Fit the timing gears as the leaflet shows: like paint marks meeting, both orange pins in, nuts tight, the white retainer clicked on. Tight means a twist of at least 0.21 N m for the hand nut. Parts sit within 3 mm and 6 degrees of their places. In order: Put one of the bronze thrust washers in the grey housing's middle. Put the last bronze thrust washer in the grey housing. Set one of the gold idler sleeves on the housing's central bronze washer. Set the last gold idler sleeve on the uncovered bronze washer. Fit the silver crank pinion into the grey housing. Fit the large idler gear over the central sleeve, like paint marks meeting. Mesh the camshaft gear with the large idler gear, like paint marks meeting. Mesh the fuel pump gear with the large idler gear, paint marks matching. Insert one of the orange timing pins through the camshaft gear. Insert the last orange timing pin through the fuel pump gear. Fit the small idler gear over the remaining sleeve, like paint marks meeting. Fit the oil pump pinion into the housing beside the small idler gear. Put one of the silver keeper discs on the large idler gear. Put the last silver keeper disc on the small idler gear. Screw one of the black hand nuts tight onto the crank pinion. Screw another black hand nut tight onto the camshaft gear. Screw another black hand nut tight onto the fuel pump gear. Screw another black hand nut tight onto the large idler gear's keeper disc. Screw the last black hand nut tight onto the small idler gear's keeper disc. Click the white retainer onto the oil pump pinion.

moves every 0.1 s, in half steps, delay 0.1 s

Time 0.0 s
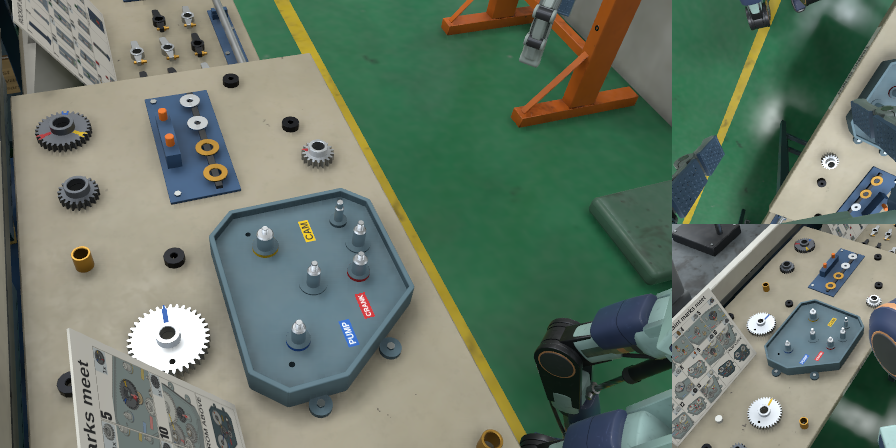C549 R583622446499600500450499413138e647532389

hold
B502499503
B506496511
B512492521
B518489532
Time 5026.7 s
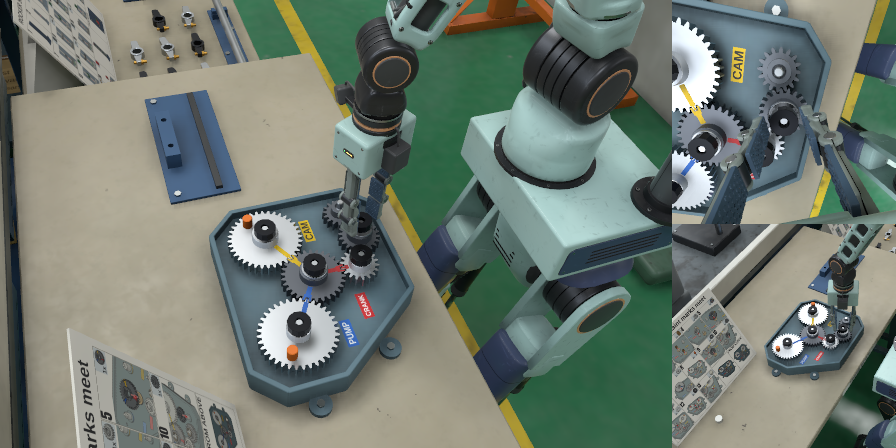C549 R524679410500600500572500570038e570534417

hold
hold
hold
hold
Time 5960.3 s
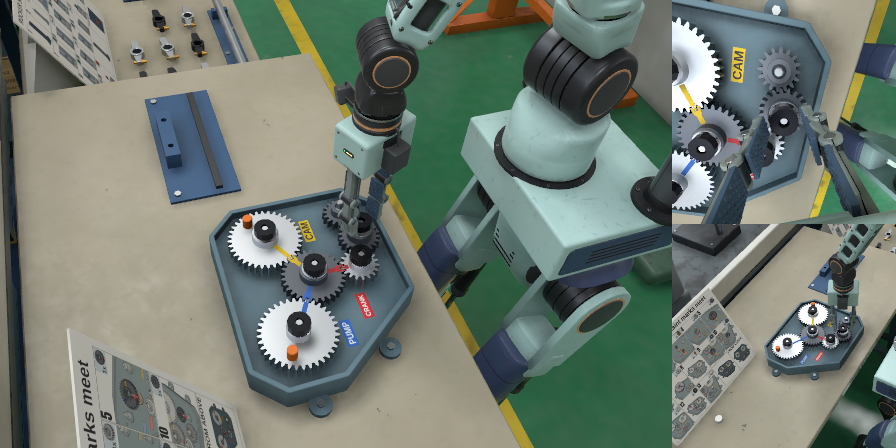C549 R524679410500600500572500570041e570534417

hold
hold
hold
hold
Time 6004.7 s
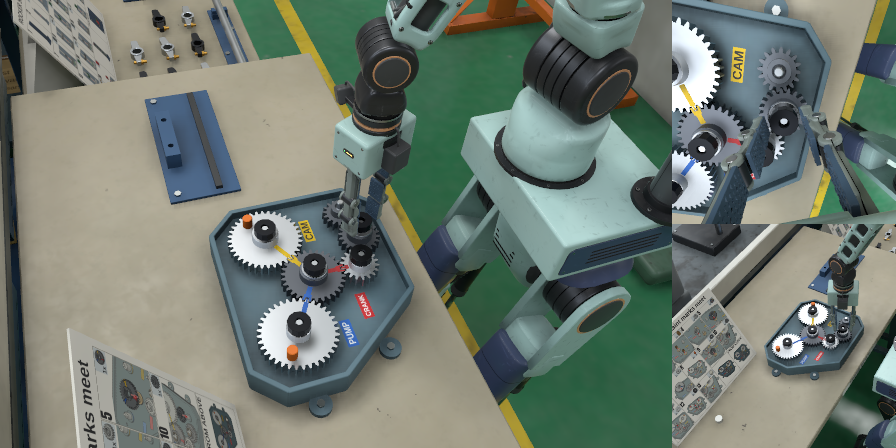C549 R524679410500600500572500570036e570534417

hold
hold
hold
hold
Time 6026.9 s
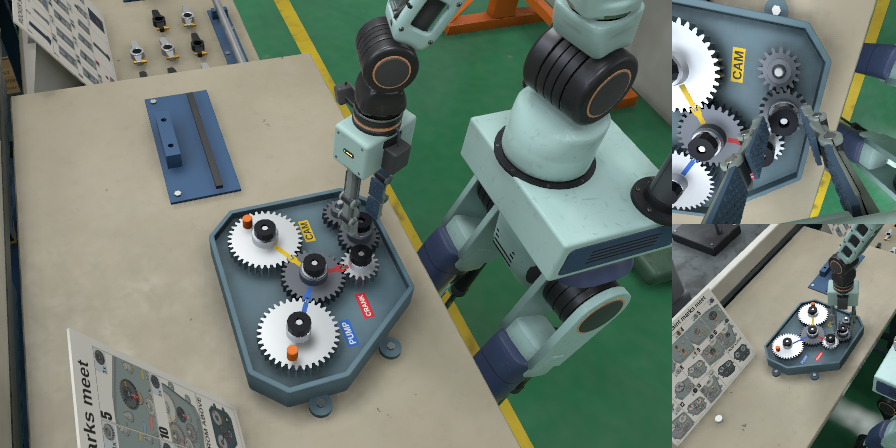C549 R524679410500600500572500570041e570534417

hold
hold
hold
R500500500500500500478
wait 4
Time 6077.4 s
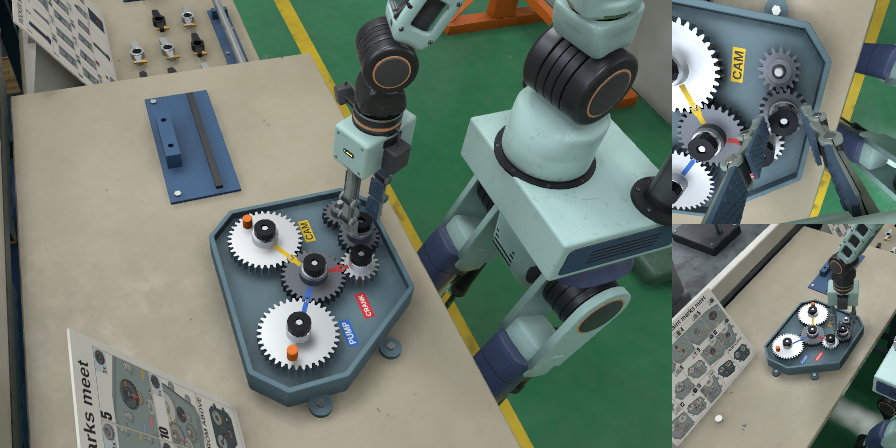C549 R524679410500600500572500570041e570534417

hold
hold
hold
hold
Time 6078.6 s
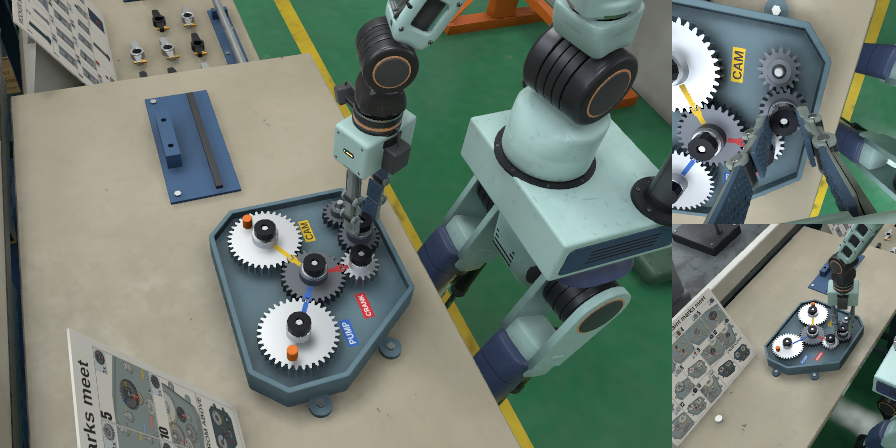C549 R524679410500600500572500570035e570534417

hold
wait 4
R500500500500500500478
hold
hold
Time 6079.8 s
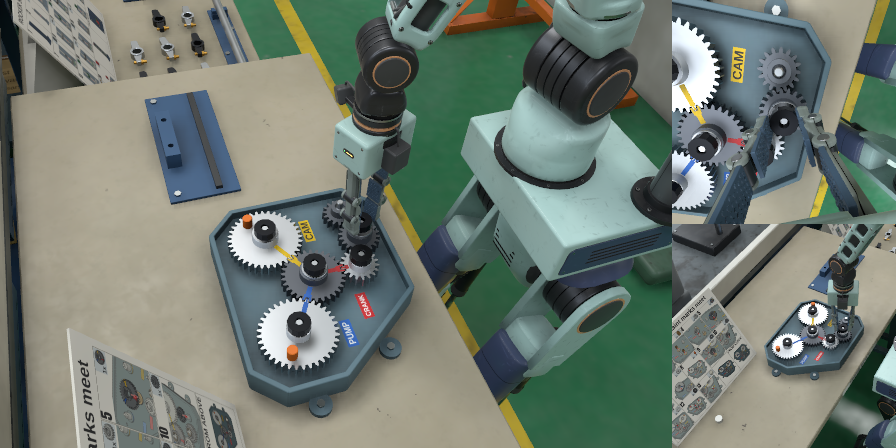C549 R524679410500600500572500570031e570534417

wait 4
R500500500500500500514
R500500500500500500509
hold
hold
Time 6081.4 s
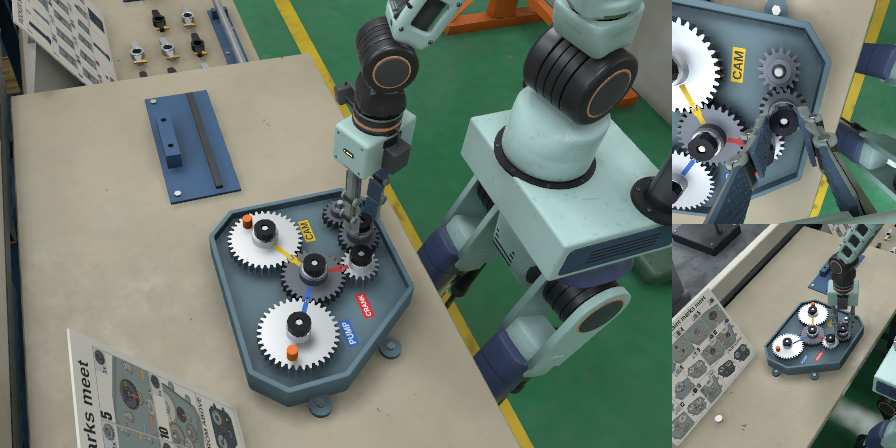C549 R524679410500600500572500570032e570534417

hold
hold
hold
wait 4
R500500500500500500514
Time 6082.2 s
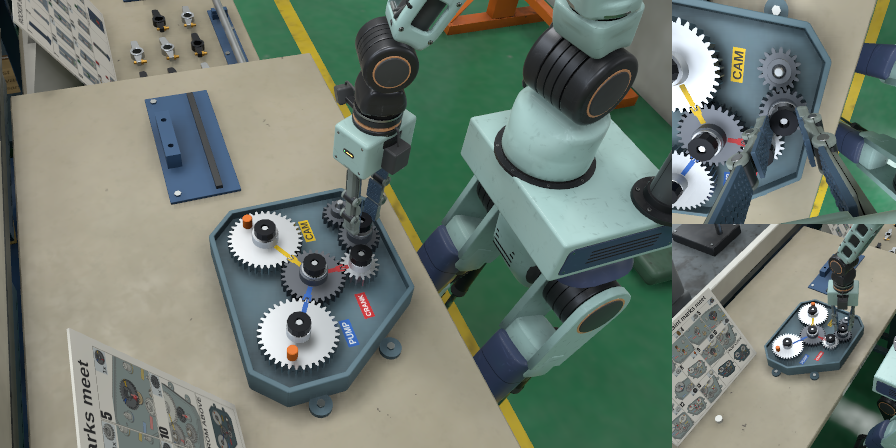C549 R524679410500600500572500570031e570534417

R500500500500500500509
hold
hold
hold
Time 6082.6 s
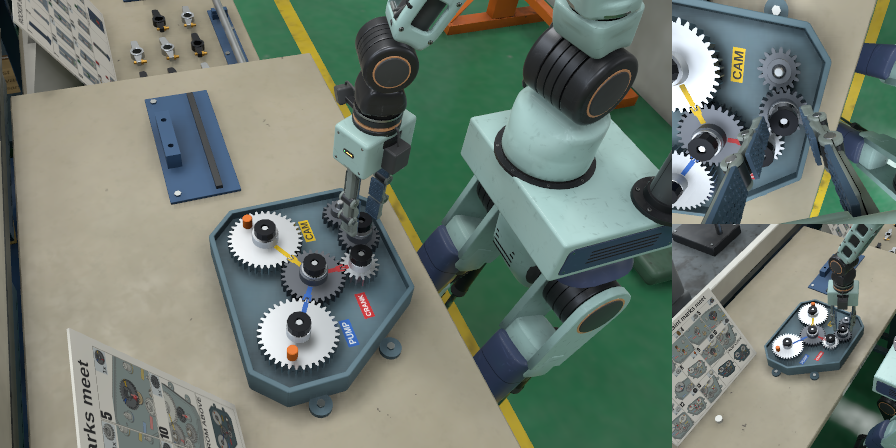C549 R524679410500600500572500570040e570534417

hold
hold
hold
R500500500500500500478
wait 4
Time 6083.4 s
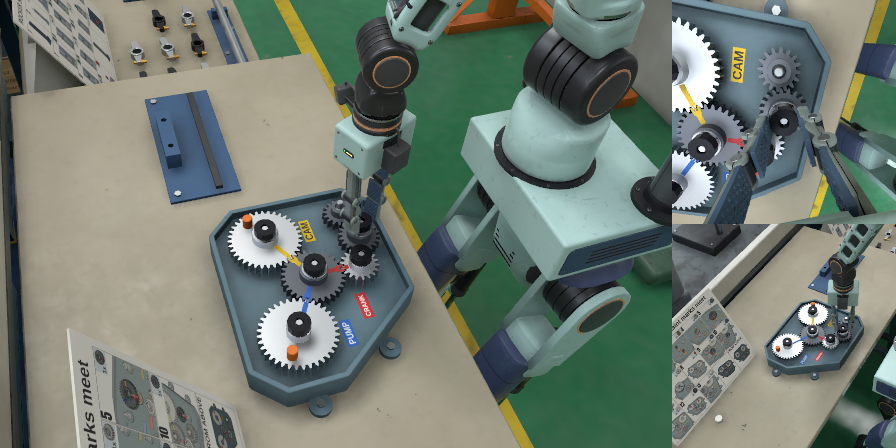C549 R524679410500600500572500570032e570534417

hold
hold
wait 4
R500500500500500500514
R500500500500500500509
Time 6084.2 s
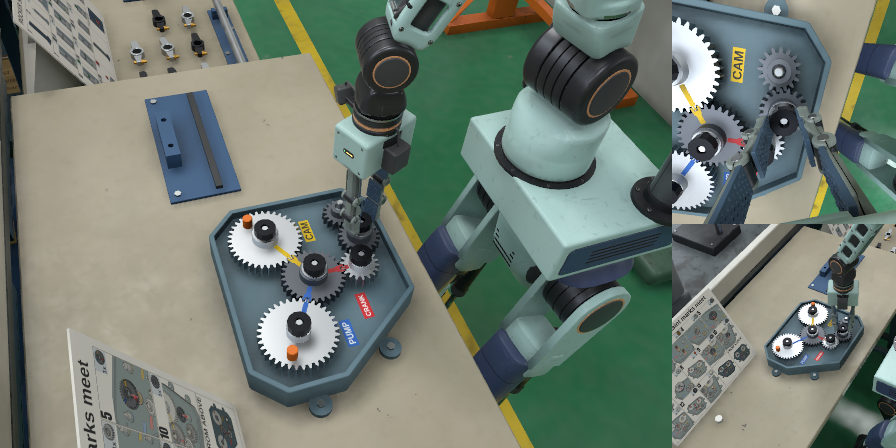C549 R524679410500600500572500570031e570534417

hold
hold
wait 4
R500500500500500500478
hold
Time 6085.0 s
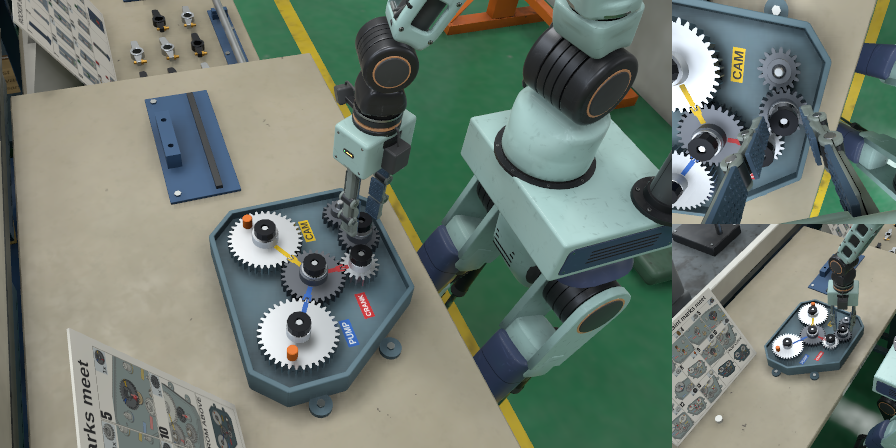C549 R524679410500600500572500570040e570534417

hold
hold
hold
hold
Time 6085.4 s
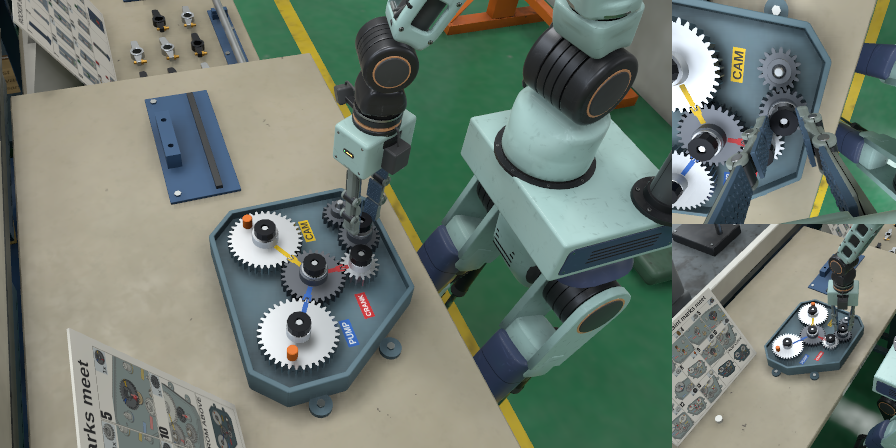C549 R524679410500600500572500570032e570534417

hold
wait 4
R500500500500500500515
R500500500500500500509
hold
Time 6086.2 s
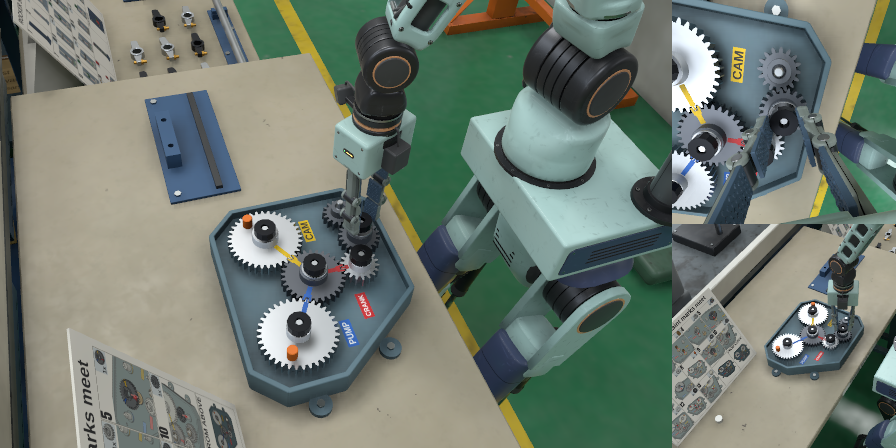C549 R524679410500600500572500570035e570534417

hold
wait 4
R500500500500500500478
hold
hold
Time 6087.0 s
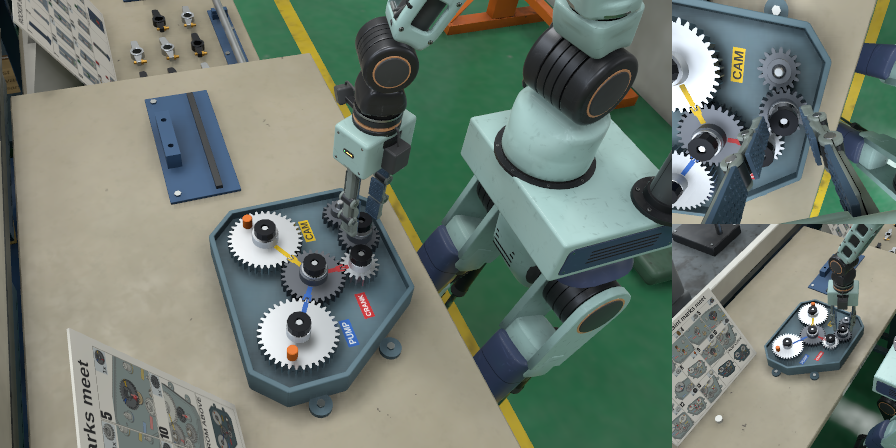C549 R524679410500600500572500570039e570534417

hold
hold
hold
hold
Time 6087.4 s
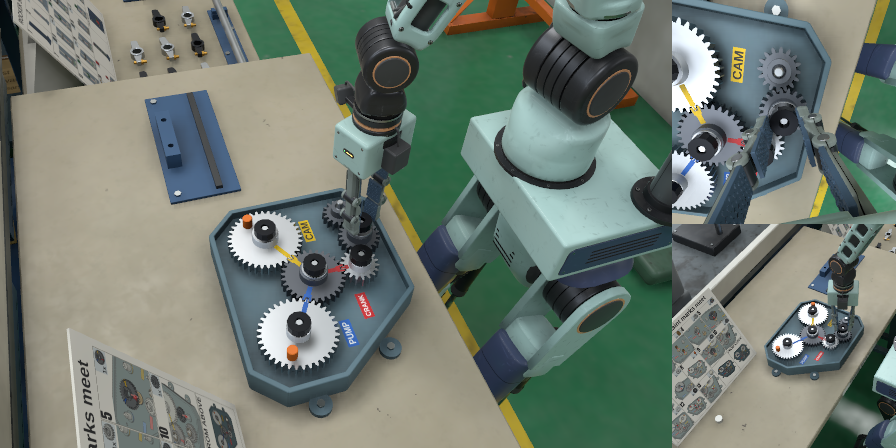C549 R524679410500600500572500570031e570534417

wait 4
R500500500500500500514
R500500500500500500509
hold
hold
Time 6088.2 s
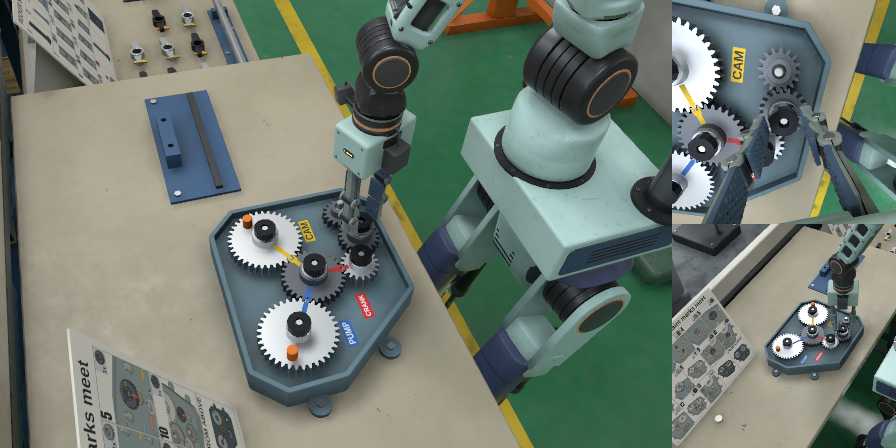C549 R524679410500600500572500570041e570534417

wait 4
R500500500500500500478
hold
hold
hold
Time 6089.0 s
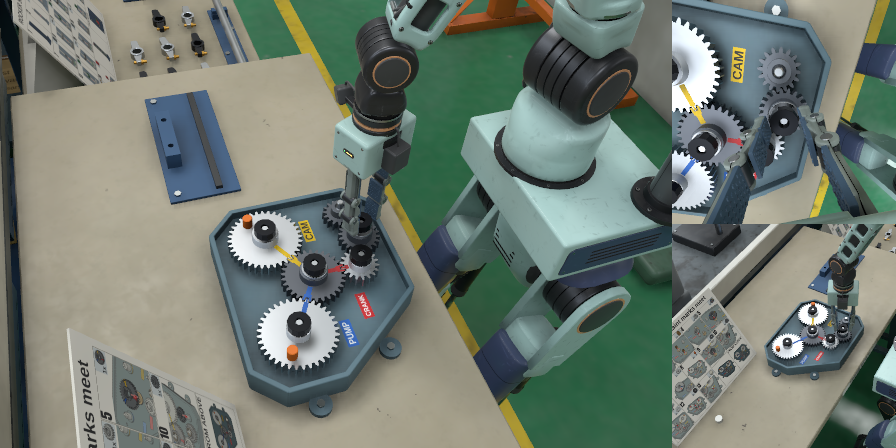C549 R524679410500600500572500570033e570534417

hold
hold
hold
hold
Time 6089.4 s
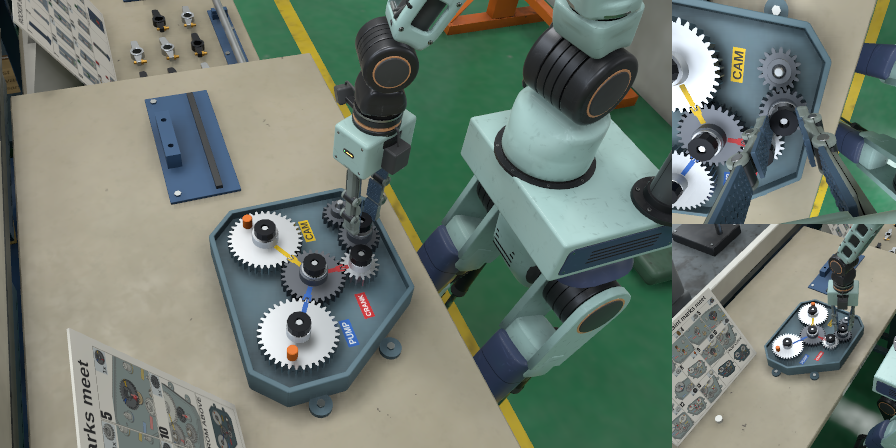C549 R524679410500600500572500570031e570534417

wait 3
R500500500500500500514
R500500500500500500509
hold
hold
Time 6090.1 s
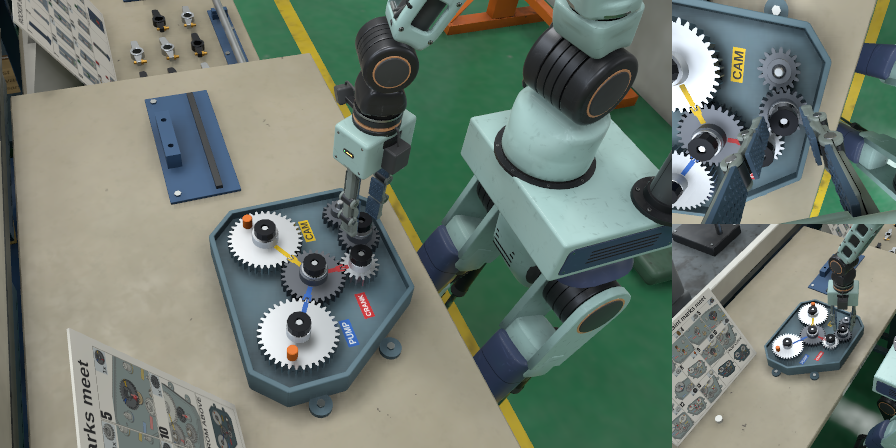C549 R524679410500600500572500570040e570534417

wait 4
R500500500500500500478
hold
hold
hold
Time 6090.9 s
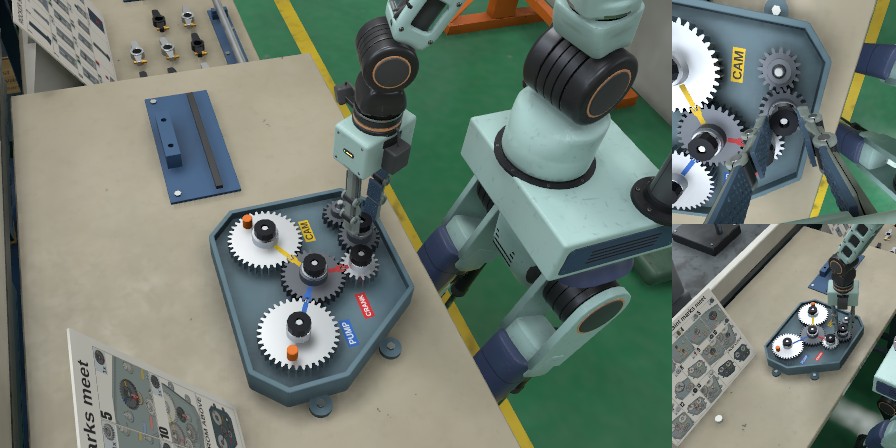C549 R524679410500600500572500570032e570534417

hold
hold
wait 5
R500500500500500500515
R500500500500500500509
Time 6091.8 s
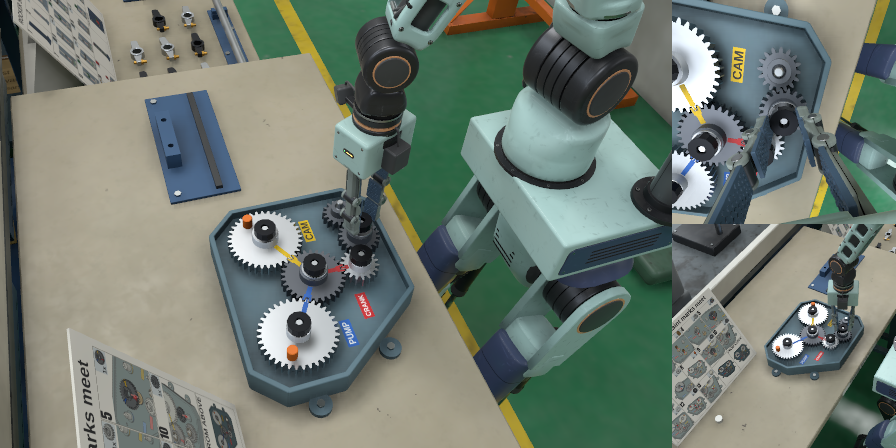C549 R524679410500600500572500570031e570534417

hold
hold
hold
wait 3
R500500500500500500478
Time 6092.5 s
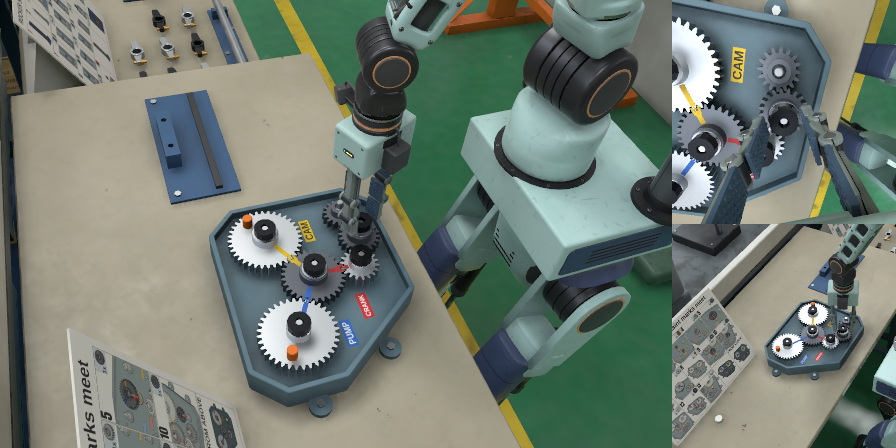C549 R524679410500600500572500570041e570534417

hold
hold
hold
hold
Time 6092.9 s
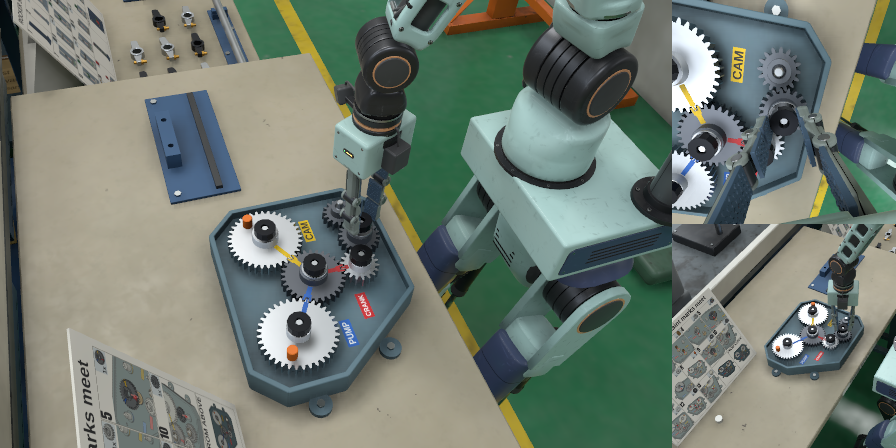C549 R524679410500600500572500570032e570534417

hold
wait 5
R500500500500500500514
R500500500500500500509
hold
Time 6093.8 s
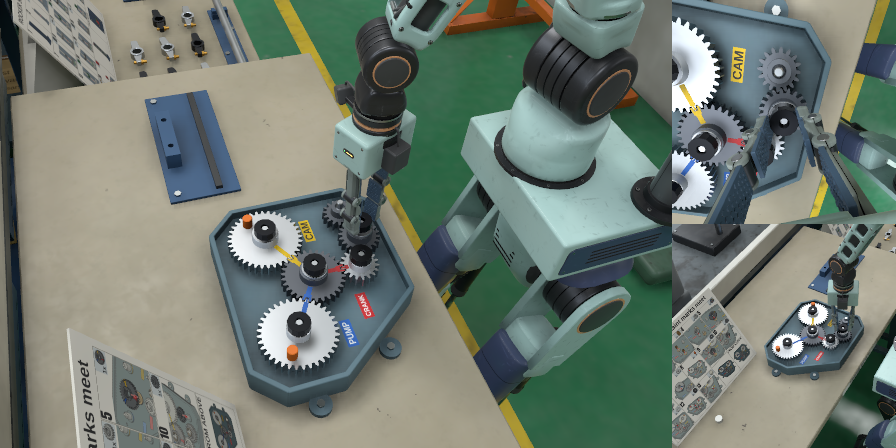C549 R524679410500600500572500570033e570534417

hold
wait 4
R500500500500500500478
hold
hold
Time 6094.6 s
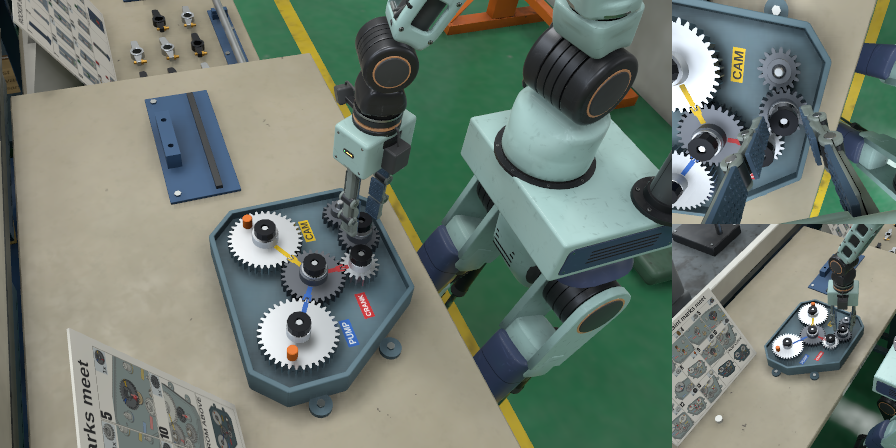C549 R524679410500600500572500570040e570534417

hold
hold
hold
hold
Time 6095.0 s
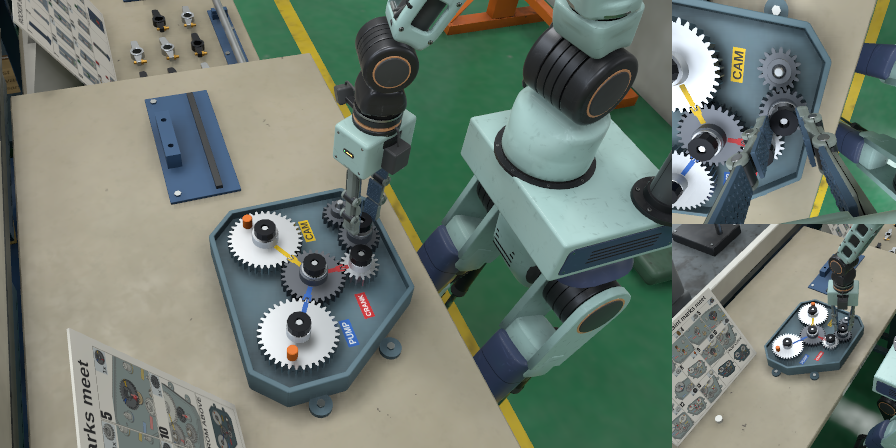C549 R524679410500600500572500570031e570534417

hold
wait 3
R500500500500500500515
R500500500500500500509
hold
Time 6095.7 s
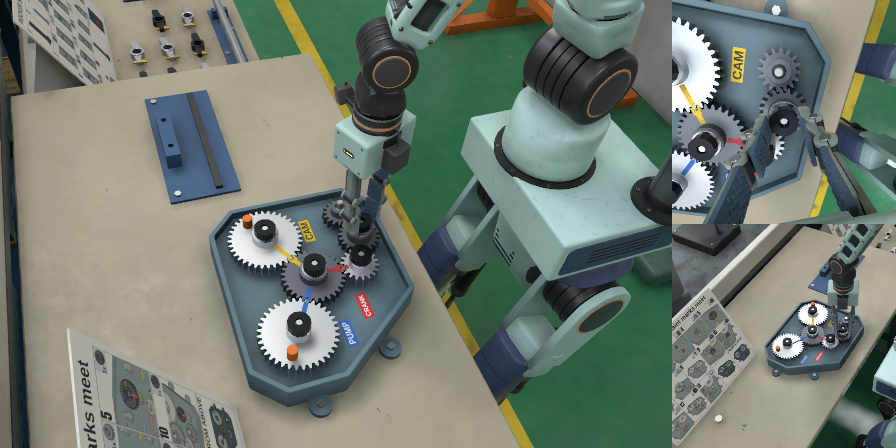C549 R524679410500600500572500570038e570534417

hold
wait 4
R500500500500500500478
hold
hold
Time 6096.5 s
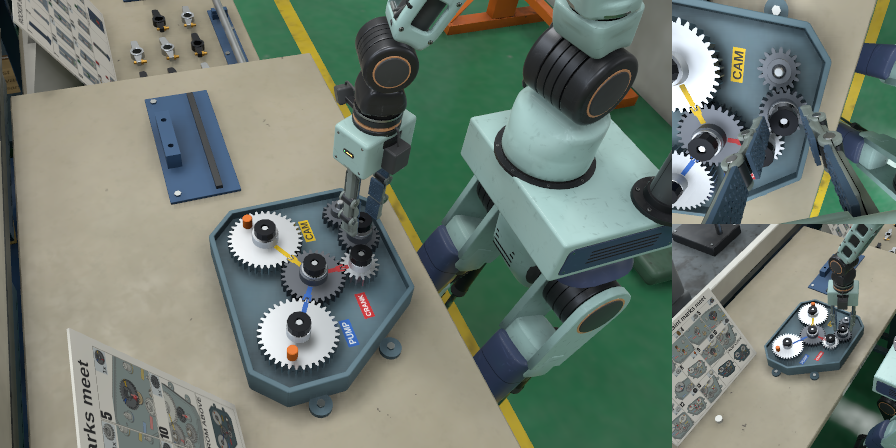C549 R524679410500600500572500570036e570534417

hold
hold
hold
hold
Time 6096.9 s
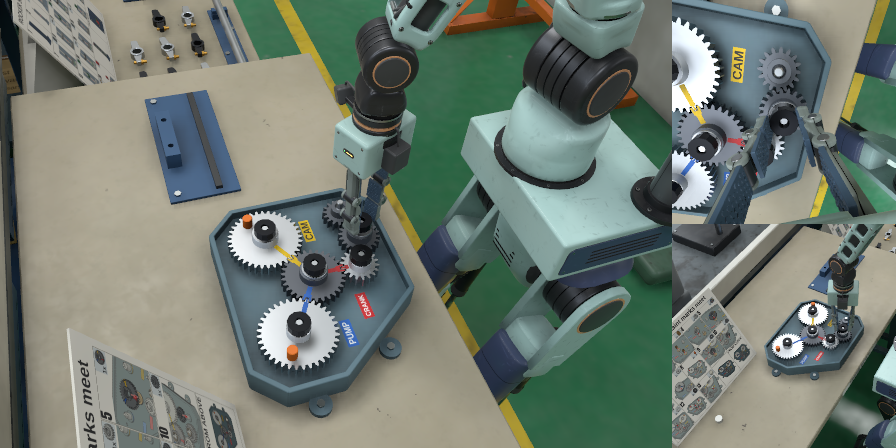C549 R524679410500600500572500570031e570534417

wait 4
R500500500500500500515
R500500500500500500509
hold
hold
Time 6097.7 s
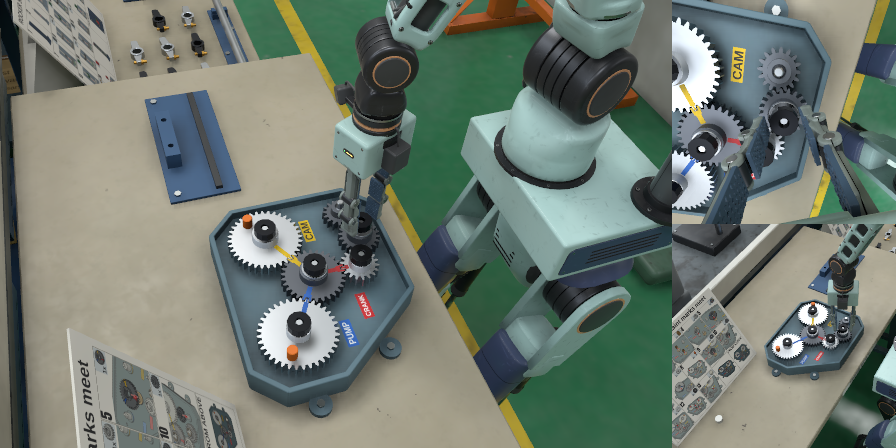C549 R524679410500600500572500570041e570534417

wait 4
R500500500500500500478
hold
hold
hold
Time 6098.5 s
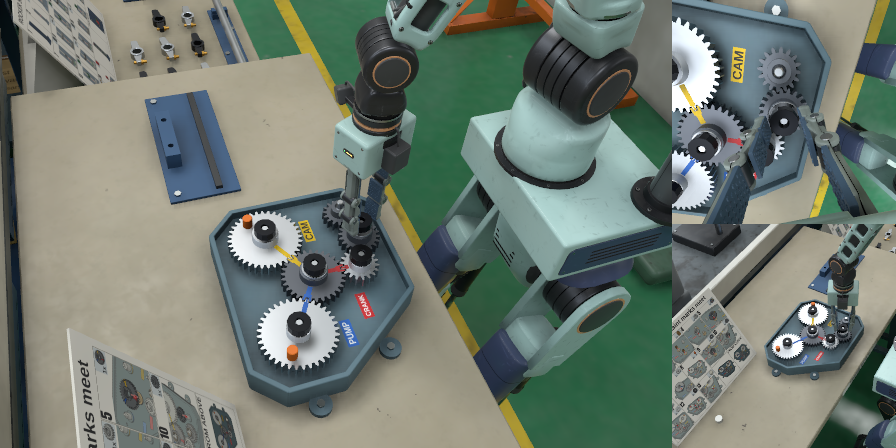C549 R524679410500600500572500570033e570534417

hold
hold
hold
hold
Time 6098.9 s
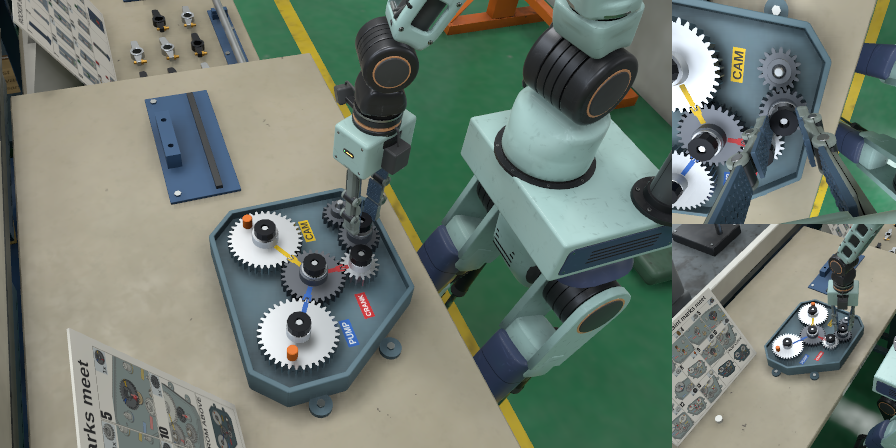C549 R524679410500600500572500570031e570534417

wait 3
R500500500500500500514
R500500500500500500509
hold
hold
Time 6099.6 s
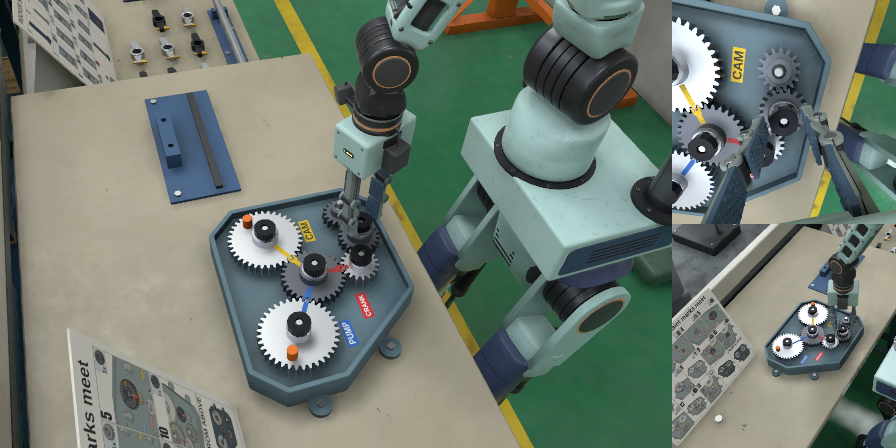C549 R524679410500600500572500570040e570534417

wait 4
R500500500500500500478
hold
hold
hold
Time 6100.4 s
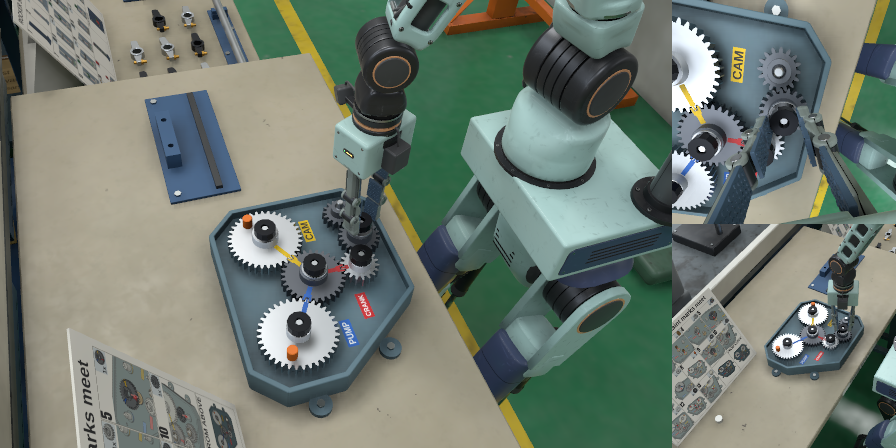C549 R524679410500600500572500570032e570534417

hold
hold
hold
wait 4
R500500500500500500515
